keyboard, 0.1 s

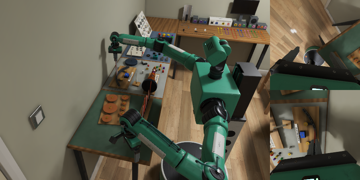R -161 909 1579, 0 100 0, -100 0 9, 3. L -14 832 594, 0 100 0, -46 0 89, 110. Base. Camera 1116, 0 62 78, 100 -1 0

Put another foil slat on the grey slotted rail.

R> f3 x1
